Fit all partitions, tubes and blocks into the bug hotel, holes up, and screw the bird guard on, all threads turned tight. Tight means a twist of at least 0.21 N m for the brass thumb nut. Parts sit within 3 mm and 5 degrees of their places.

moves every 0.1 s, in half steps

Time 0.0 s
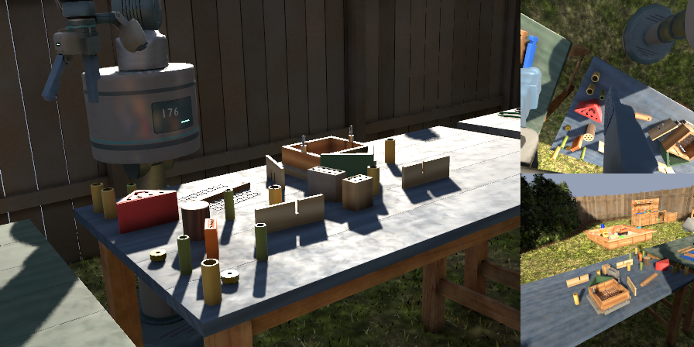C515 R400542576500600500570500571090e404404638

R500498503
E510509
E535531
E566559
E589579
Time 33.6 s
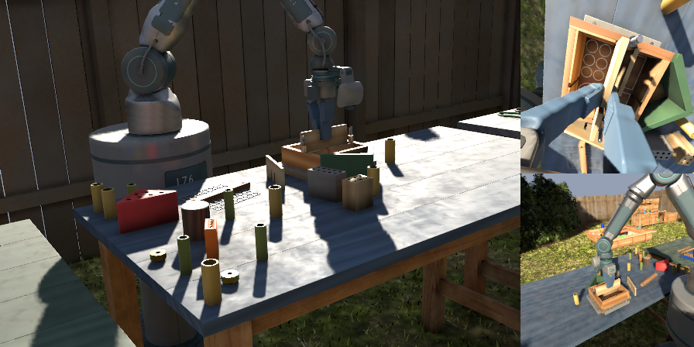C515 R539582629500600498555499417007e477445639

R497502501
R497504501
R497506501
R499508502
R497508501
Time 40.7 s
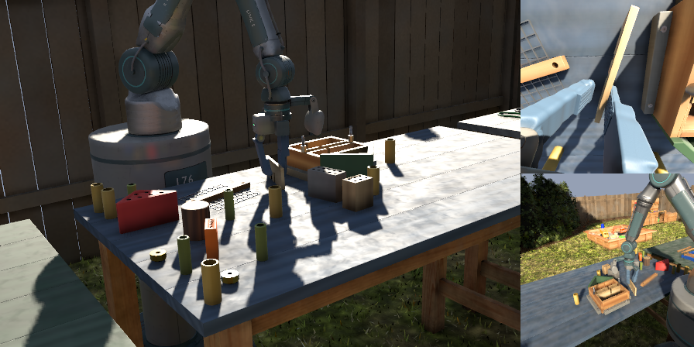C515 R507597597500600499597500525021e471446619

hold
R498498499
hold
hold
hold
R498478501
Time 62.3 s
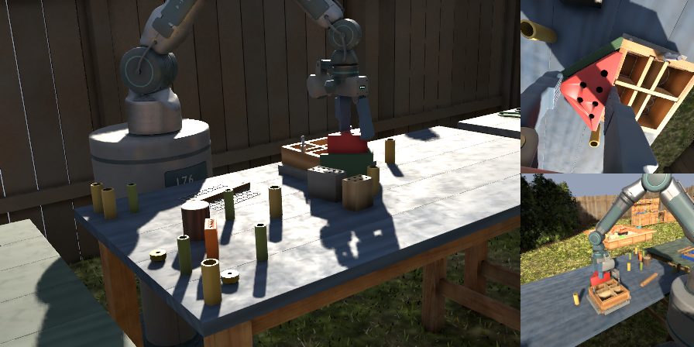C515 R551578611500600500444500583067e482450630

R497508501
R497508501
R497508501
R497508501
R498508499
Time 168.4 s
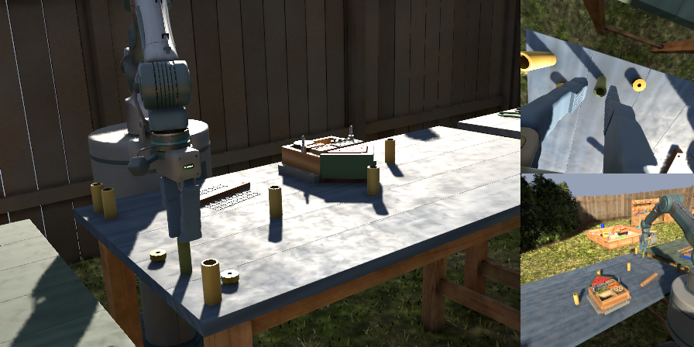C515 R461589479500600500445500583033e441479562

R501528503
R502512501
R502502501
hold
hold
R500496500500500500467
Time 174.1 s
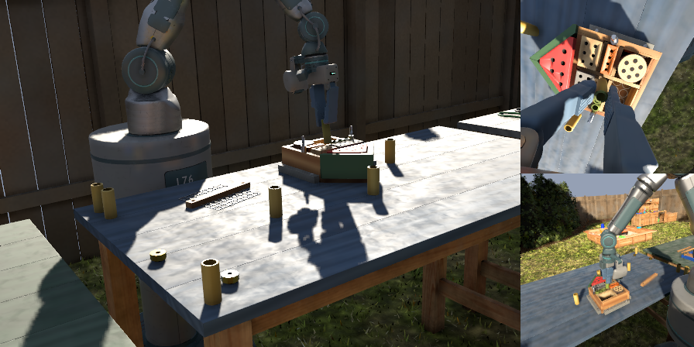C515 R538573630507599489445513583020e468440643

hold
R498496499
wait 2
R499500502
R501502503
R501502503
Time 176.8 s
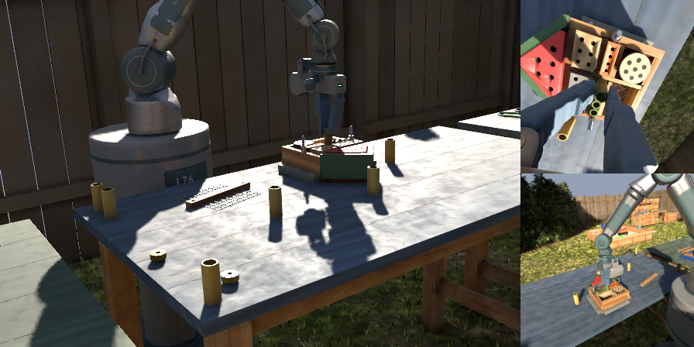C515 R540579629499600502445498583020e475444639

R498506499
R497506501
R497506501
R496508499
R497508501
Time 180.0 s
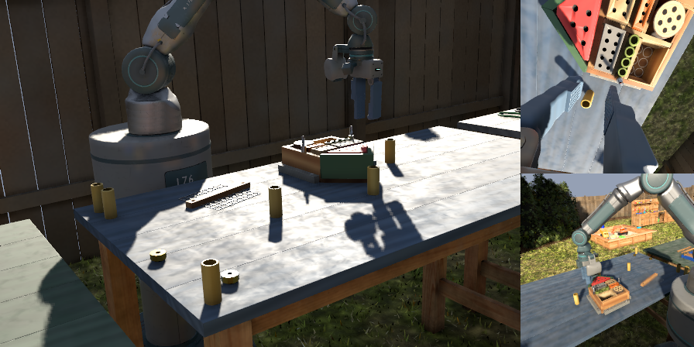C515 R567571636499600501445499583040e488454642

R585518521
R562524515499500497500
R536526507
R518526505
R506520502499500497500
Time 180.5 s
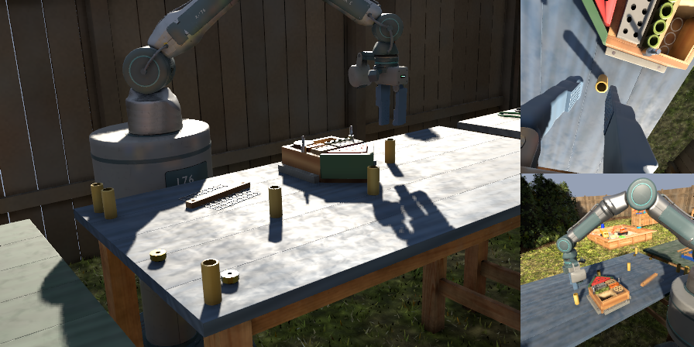C515 R582577640499600500445499583040e499465644

R501516503
R497510501
R497506501
R498502499
hold
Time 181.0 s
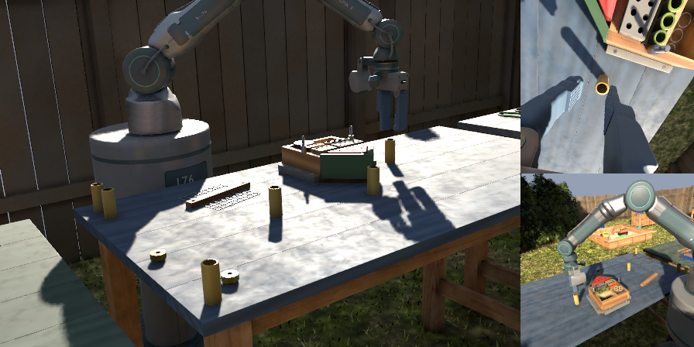C515 R583580640500600500445500583040e500467644

hold
hold
R493504507
R489516512
R491534511
R495544504
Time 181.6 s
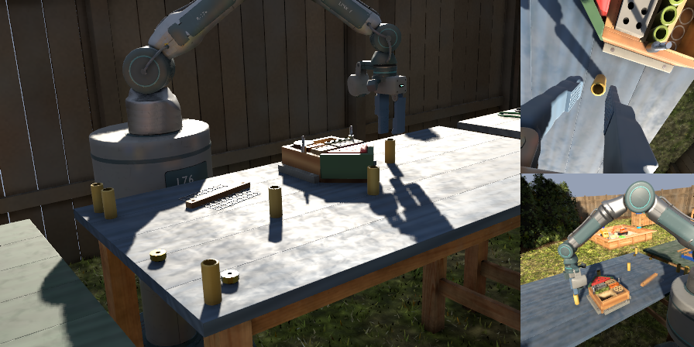C515 R582584642500600500445500583040e501468645

R497542498
R498530499
R499514497
R499502497
hold
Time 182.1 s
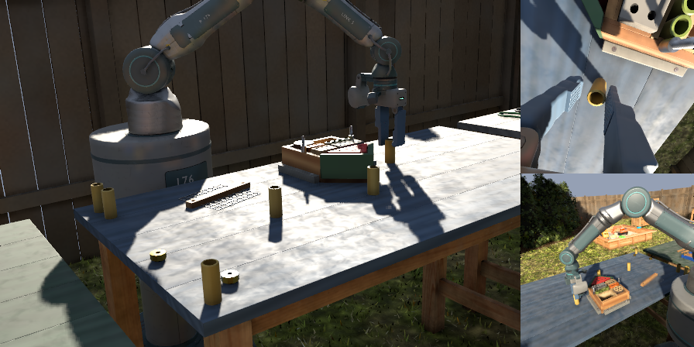C515 R582592641500600500445500583040e504471644

hold
R497496501500500500460
hold
hold
hold
R498498499
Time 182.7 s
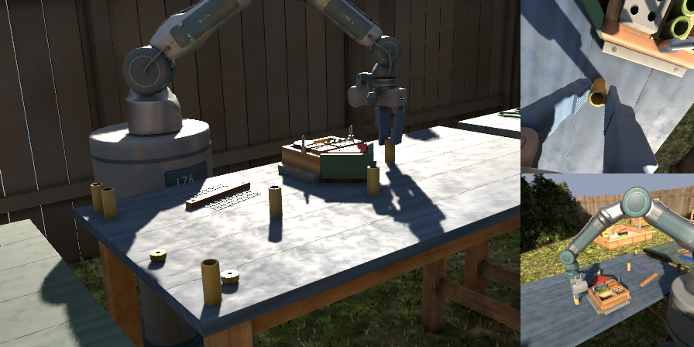C515 R582591641500600500445500583027e504471644

hold
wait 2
R497480501
R496458499
R493428500
R487408501
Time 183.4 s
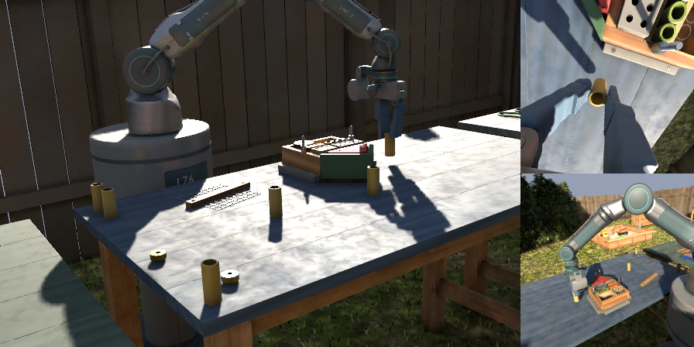C515 R582584641500600500445500583027e501468644

R479390503
R466384504
R451394505
R435416507
R417446509502500501500
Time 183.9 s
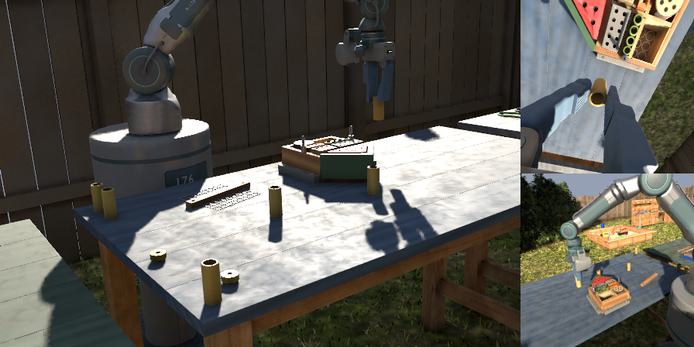C515 R572559642500600500445500583027e486452645

R402472509
R392502510
R392524510501500503500
R414546510
R442556507
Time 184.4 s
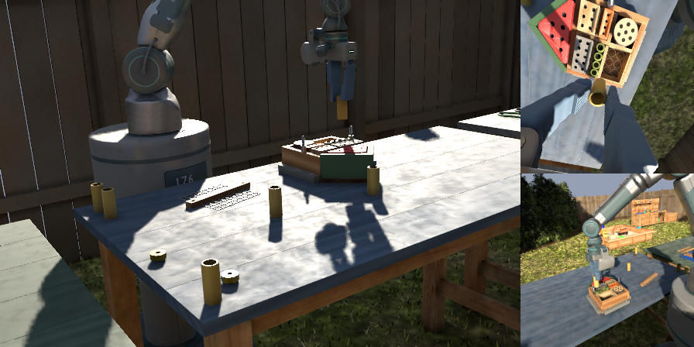C515 R548560644500600501445500583027e470441646

R471554504
R486542500
R493530500
R496520499
R497512501
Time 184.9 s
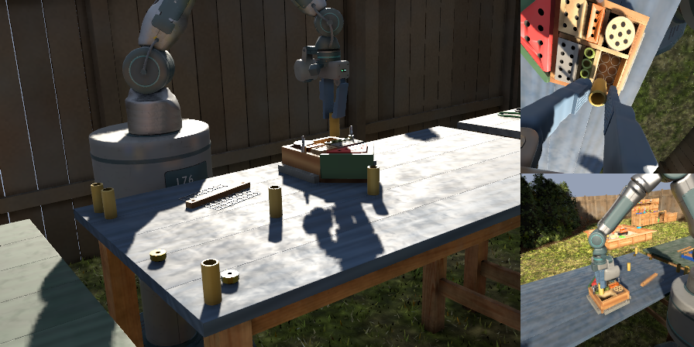C515 R544571645499600501445499583027e473443646

R497506501
hold
hold
hold
R498498499502500501500
R497500501
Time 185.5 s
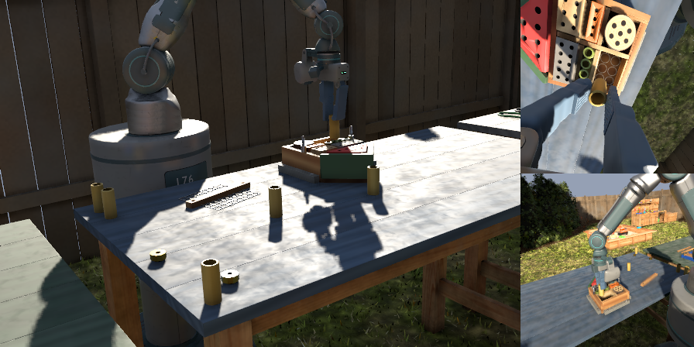C515 R544573645499600501445499583027e474443646

R497502501502500501500
R497504501
R497506501
R497508501
R497508501
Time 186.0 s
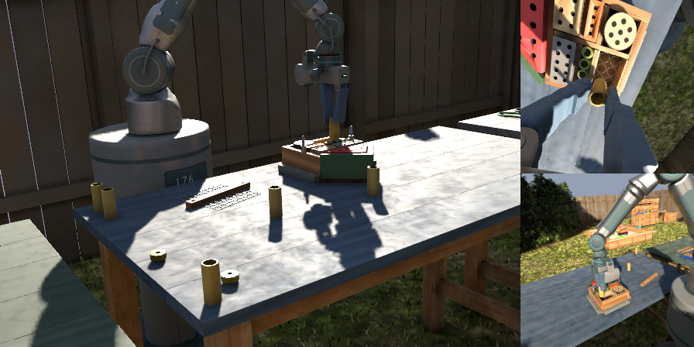C515 R544575645498600502445498583027e475444646

R498508499
R501508498
R501508498
R500508500
R500508500
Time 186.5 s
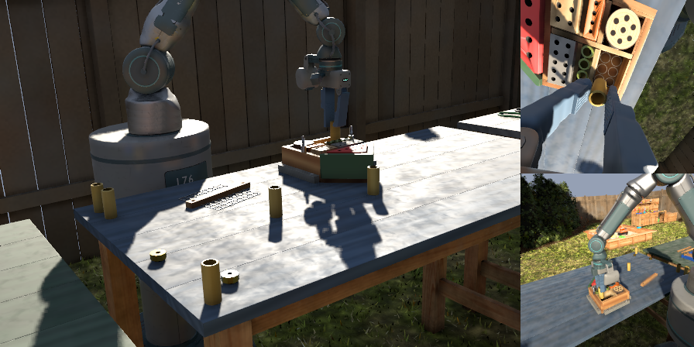C515 R545577645498600502445498583027e477446646

R500508500
R501506498
R501506498
R501508498
R500508500
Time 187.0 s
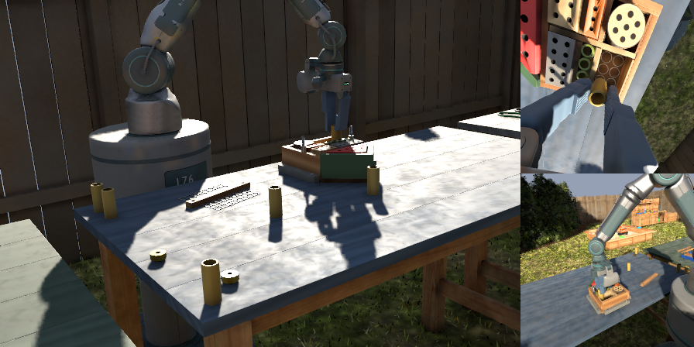C515 R545580645498600502445498583027e479447646

R500508500
R500506500
R500508500
R500506500
R497506501
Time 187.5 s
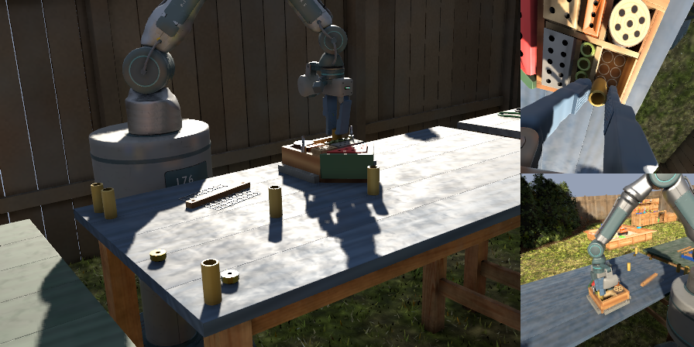C515 R546583645498600502445498583027e481448646

R497506501
R497508501
hold
R498500499
hold
R497498501
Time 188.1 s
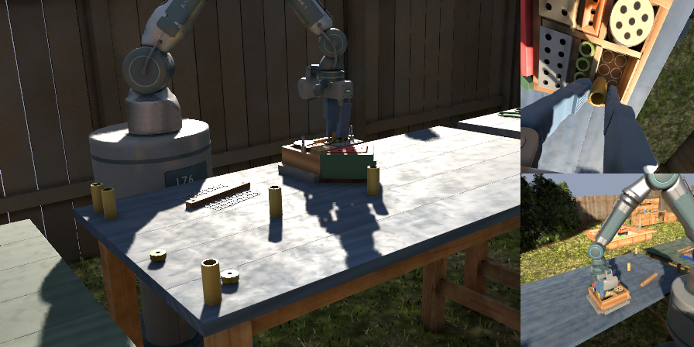C515 R546584645498600502445498583027e482449646

hold
R497498501500500500510
R497496501500500500505
hold
hold
hold
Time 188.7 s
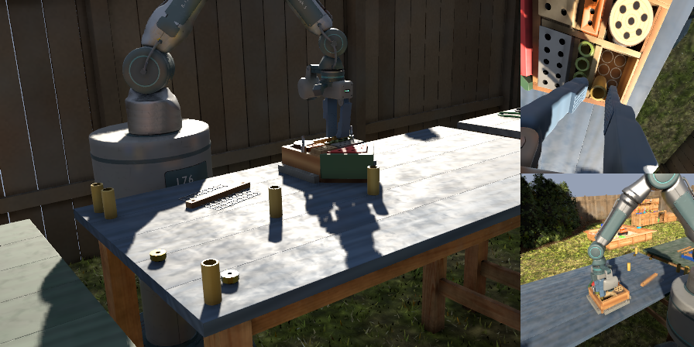C515 R546584645498600502445498583032e482449646

hold
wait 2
R497478501
R498462496
R501460477
R506472451500500500508
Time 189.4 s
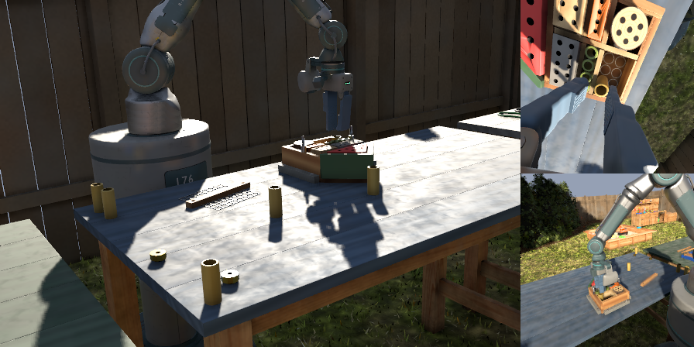C515 R546579642498600502445498583032e479447645

R514482422
R516488400
R520492381498500499500
R521492372
R521494369497500498500
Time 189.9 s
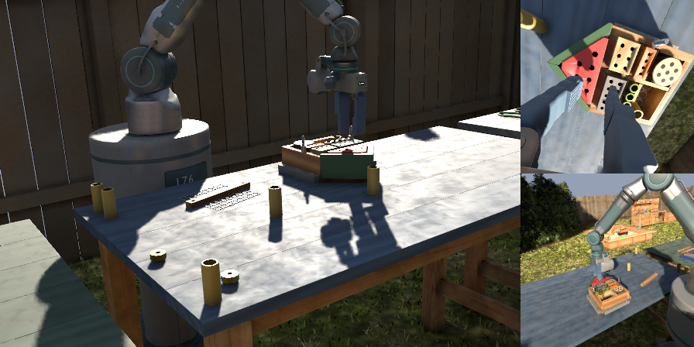C515 R552576614499600502445498583040e481449633

R521496369
R521500372
R522500375
R519502390497502498500
R515502409
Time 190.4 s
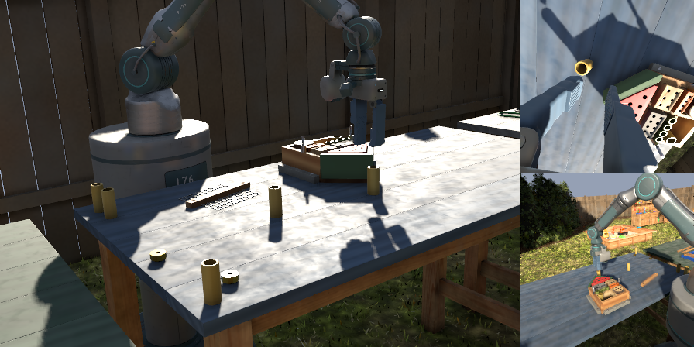C515 R557577583499600501445499584040e485457618

R510502435
R507504454
R503508473
R500510486
R499508494
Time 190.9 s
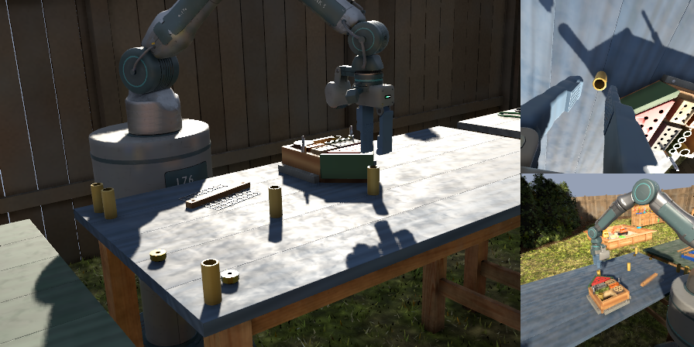C515 R559579574500600500445499584040e488462612

R498506499
hold
hold
hold
R496510502
R496526502
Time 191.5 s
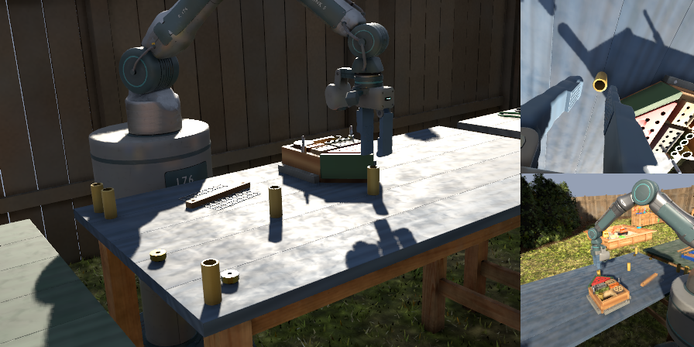C515 R559581574500600500445500584040e488463612

R496540502500498500500
R497542501
R497536501
R497526501
R498514499
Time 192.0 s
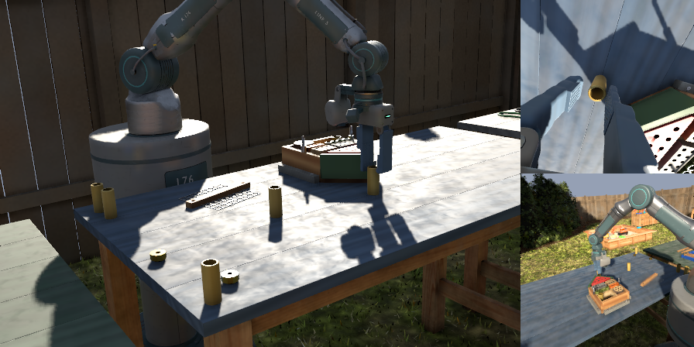C515 R559591575500600500445500583040e491467610

R499502497
R499496497
hold
R498498499500500500460
hold
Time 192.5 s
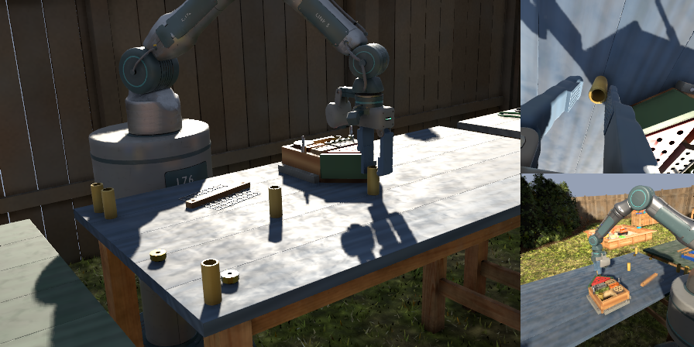C515 R559591574500600500445500583037e492468610

hold
R497496501
hold
hold
R497480501
R497458501
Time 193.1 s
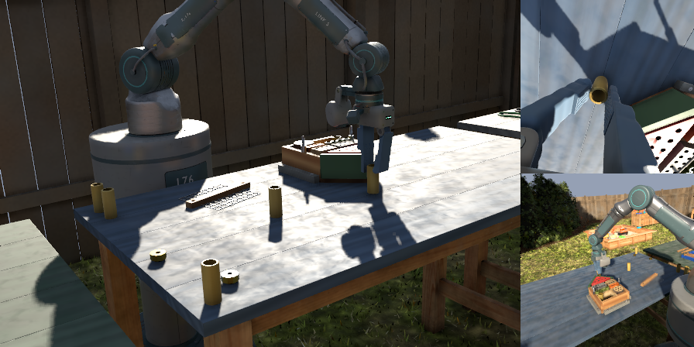C515 R559589574500600500445500583027e492468610

R496426502
R496408507
R493398517
R489406527
R485430540
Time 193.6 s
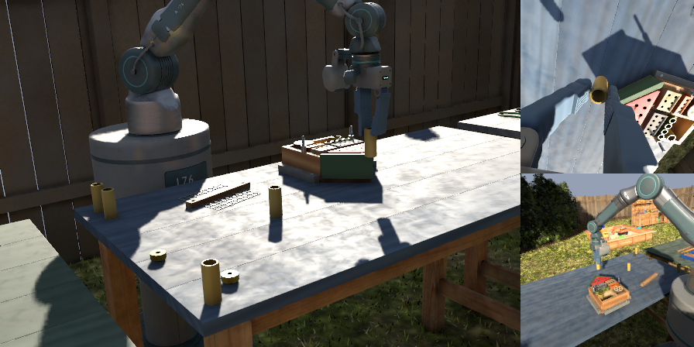C515 R558567578500600500445500583027e484457615

R481456553
R476480575
R471492594
R465498614
R462498624503500499500
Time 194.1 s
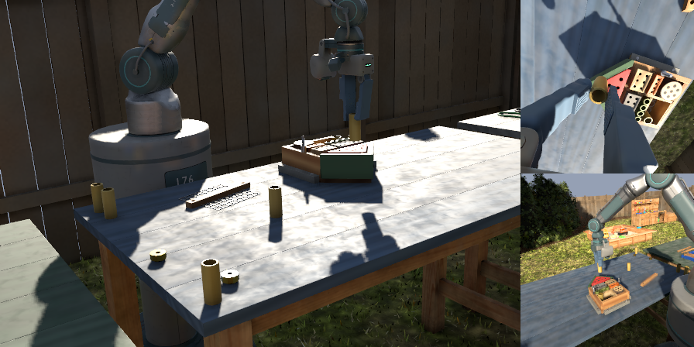C515 R551564601500600499445500583027e476448627

R459498629
R460498627
R461498626503500502500
R462498621
R466506605
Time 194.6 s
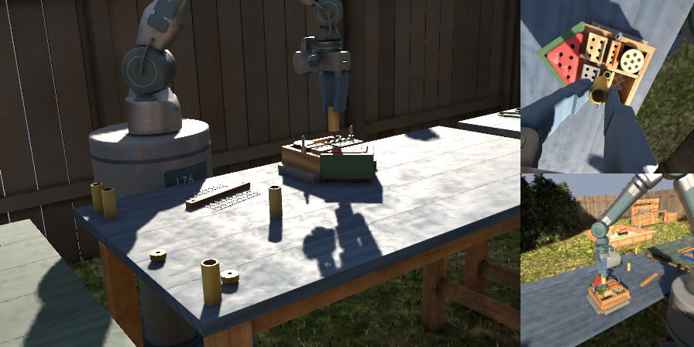C515 R542564632499600500445500583027e468440641

R473514583
R483524551
R492530523
R497528505
R499522502
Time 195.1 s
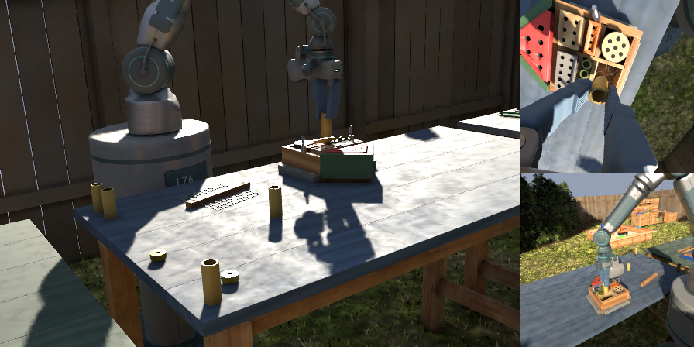C515 R539571642499600501445498583027e470441645

R497512501
R497506501
R497502501
hold
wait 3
R497500501
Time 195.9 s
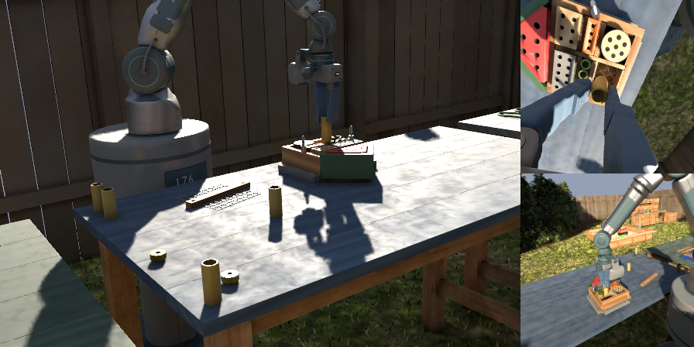C515 R539573642499600501445499583027e471442645

R497502501
R497506501
R498508499
R498508499
R498508499
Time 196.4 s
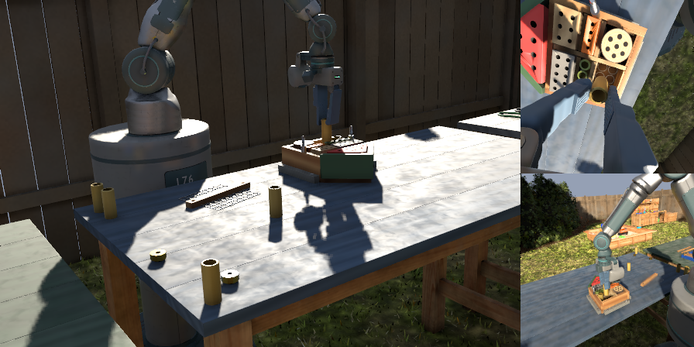C515 R539575642499600501445499583027e472442645

R497508501
R500508500
R500506500
R501506498
R501508498
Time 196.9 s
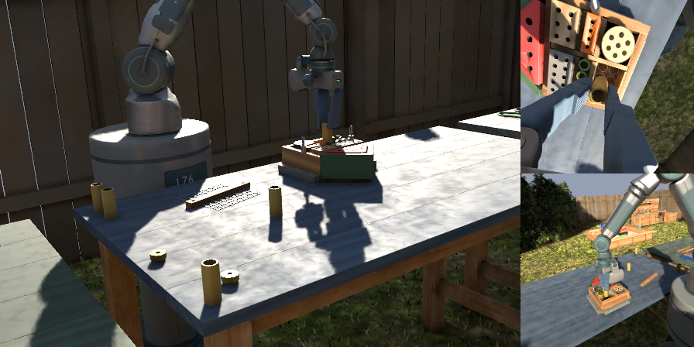C515 R540577642499600501445499583027e474443645

R501508498
R500508500
R500508500
R500508500
R503508499
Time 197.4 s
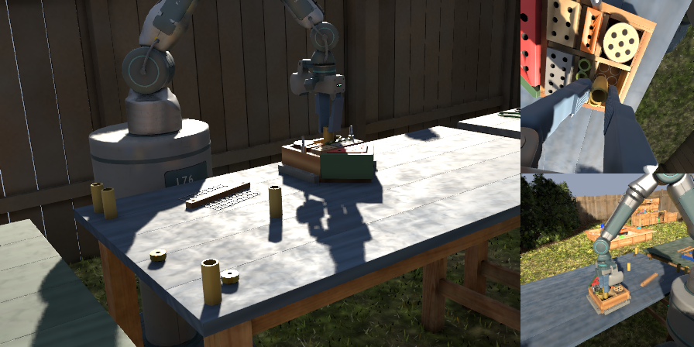C515 R541580642499600501445499583027e476445645

R503508499
R500508500
R498506499
R497506501
R497506501
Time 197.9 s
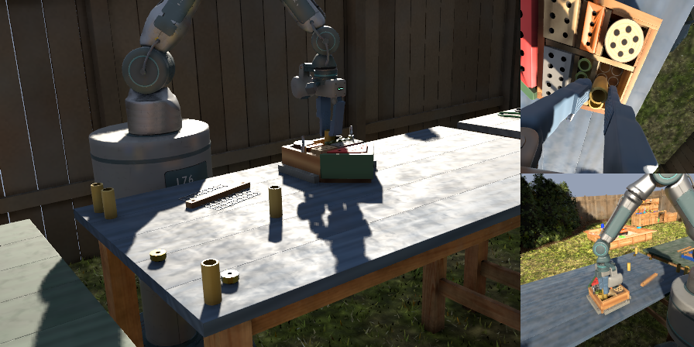C515 R541583641499600501445499583027e478446644

R497506501
R497506501
R497504501
hold
hold
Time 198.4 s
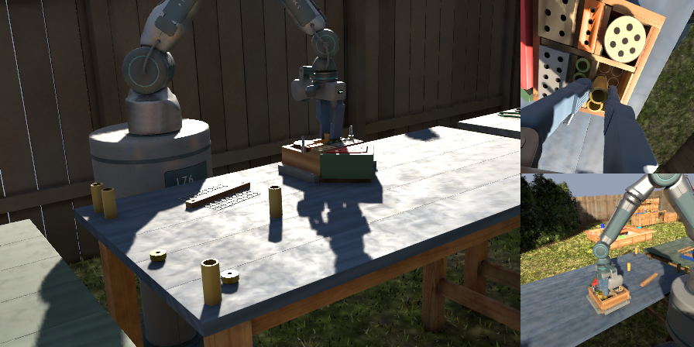C515 R541585642499600501445499583027e480447644

hold
R497498501500500500510
R497498501500500500505
R497496501
R497496501
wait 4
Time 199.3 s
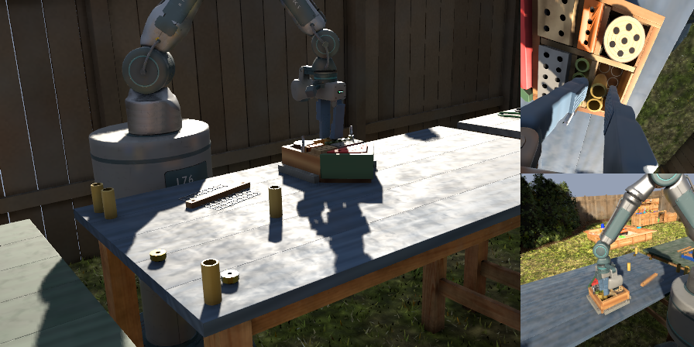C515 R541585642499600501445498583032e480447644

R496476499
R495454497
R490444483
R483450464500500500508
R470458434
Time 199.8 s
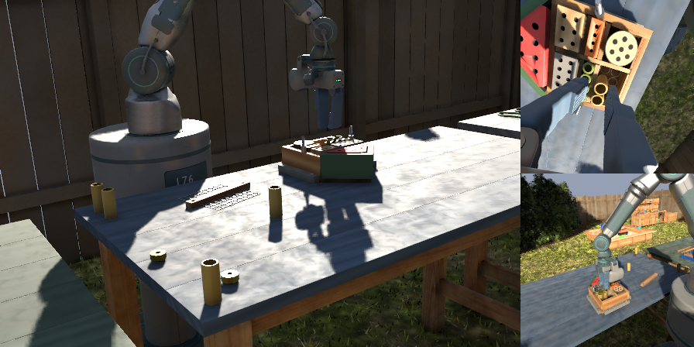C515 R540575638499600501445499583032e473443643

R459466410
R453476391
R451486383498500499500
R448492380
R446494379
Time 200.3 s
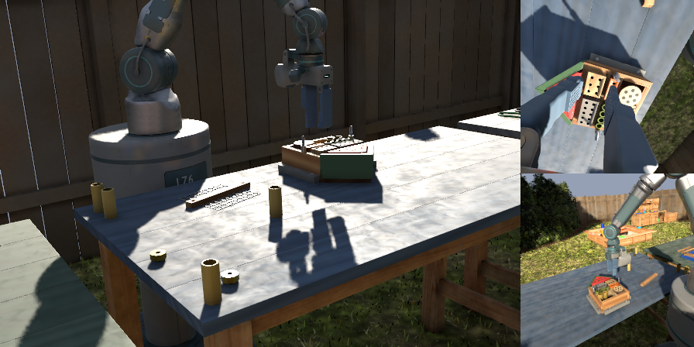C515 R529570612500600502445498583040e464439633

R446496379
R448500378
R447500378
R447500378
R449498379496500499500
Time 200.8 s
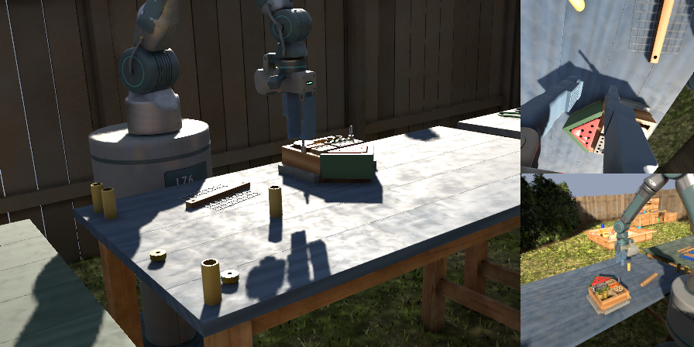C515 R516570581500600502445499583040e459440620

R449502379
R450506382
R451512387
R458518402
R466524422
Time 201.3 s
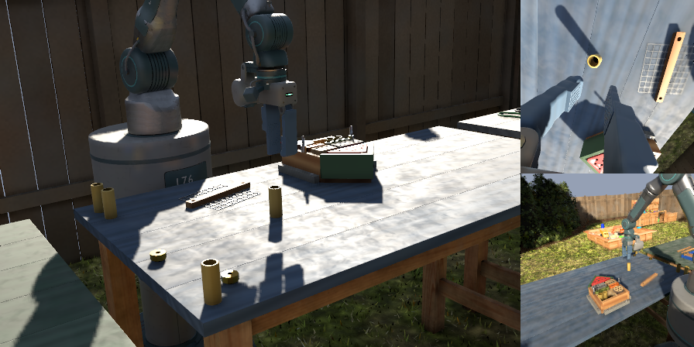C515 R504573552501600501445499583040e456444606

R479526449
R487526469
R495522487
R498518496
R499512502
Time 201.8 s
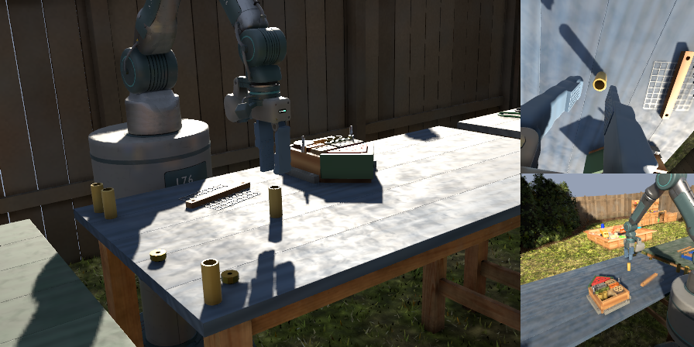C515 R500579544500600500445500583040e458448599

R499508502
R499504502
hold
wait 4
R501498503
hold
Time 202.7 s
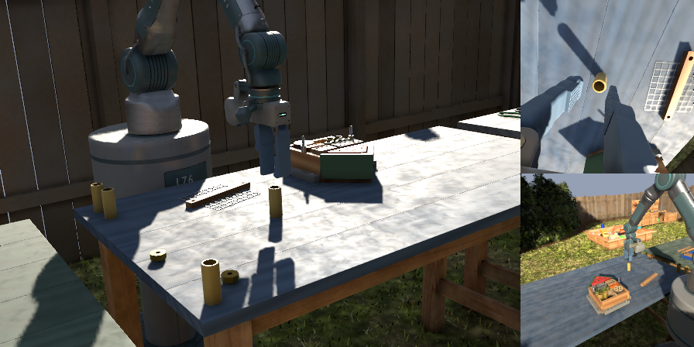C515 R501581544500600500445500583040e458449599

hold
hold
R499510504
R499524504
R499536504
R502540501
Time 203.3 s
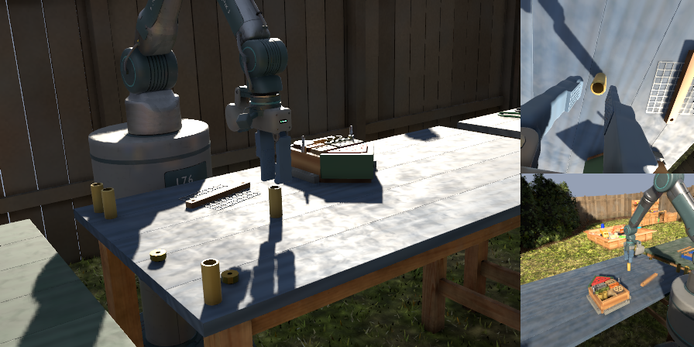C515 R501585545500600500445500583040e460451597

R501536503
R500526500
R500512500
R501502498
hold
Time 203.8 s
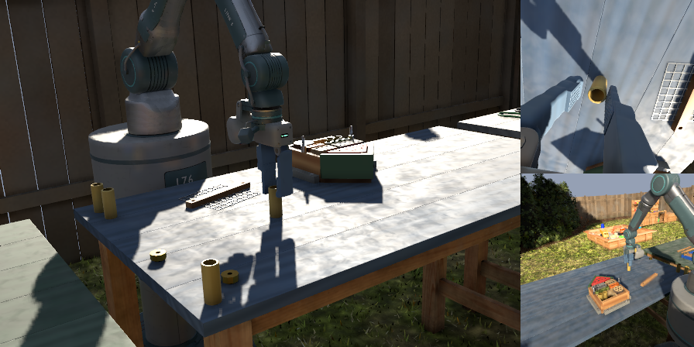C515 R501591544500600500445500583040e462454594

hold
R499498502500502500460
hold
hold
hold
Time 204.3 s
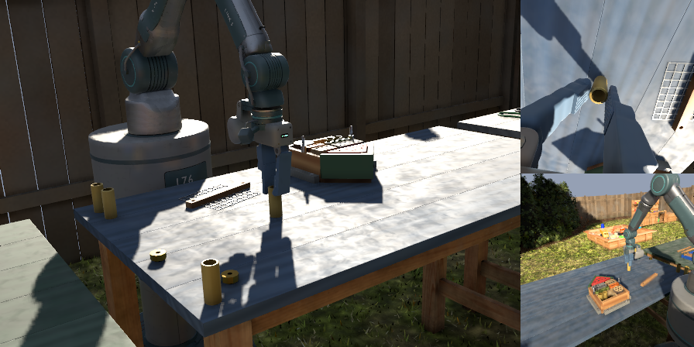C515 R501591544500600500446500584027e462454594

hold
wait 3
R499480502
R501458503
R500428507
R501408513
